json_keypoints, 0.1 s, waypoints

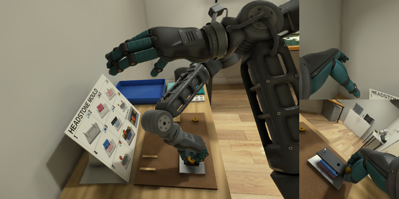R 446 -70 899, 1 0 -100, -98 -20 -1, 23, tips 15 28 124, 24 66 125, 7 66 125, -10 40 66. L 558 30 1296, 81 -15 -57, -52 -64 -57, 96, tips 15 12 123, 21 -106 124, 4 -106 125, -13 -107 122. Camera 465 371 1435, 18 -83 -53, -98 -14 -13
{"right": {"points": [445.6, -70.5, 1019.4, 467.7, -66.2, 899.6, 425.3, -74.8, 899.3], "thumb": [14.9, 27.5, 124.5], "index": [23.5, 65.9, 125.4], "middle": [6.5, 65.6, 125.3], "ring": [-9.8, 40.5, 65.5]}, "left": {"points": [461.8, 48.2, 1364.9, 528.1, -7.0, 1263.3, 588.8, 66.8, 1329.1], "thumb": [15.0, 12.0, 123.1], "index": [21.1, -105.7, 124.2], "middle": [4.0, -106.2, 125.3], "ring": [-12.6, -106.9, 121.5]}}

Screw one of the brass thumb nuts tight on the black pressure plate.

{"right": {"points": [446.5, -70.4, 1019.1, 468.0, -67.2, 899.3, 426.8, -73.6, 899.0], "thumb": [14.8, 29.1, 124.3], "index": [24.6, 65.9, 125.4], "middle": [6.7, 64.2, 124.7], "ring": [-9.8, 40.8, 65.0]}, "left": {"points": [462.7, 48.4, 1366.1, 528.1, -6.7, 1263.9, 589.5, 66.8, 1329.4]}}
